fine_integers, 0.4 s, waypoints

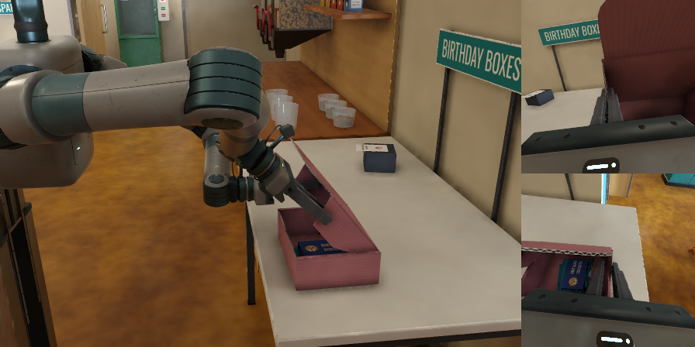R 659 -152 981, 72 0 -69, -2 -100 -3, 18. L 684 88 958, 100 6 0, 6 -100 3, 3. Base. Camera 431 -1154 1474, 8 93 -36, 100 -9 -1
65938,-15197,98096,-28739,541,-12194,1804,68366,8838,95774,-22079,-918,-22040,251,0,0,0

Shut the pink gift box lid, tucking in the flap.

64200,-15261,99697,-28737,541,-12198,1804,68394,8908,95700,-22032,-967,-22054,427,0,-3,5
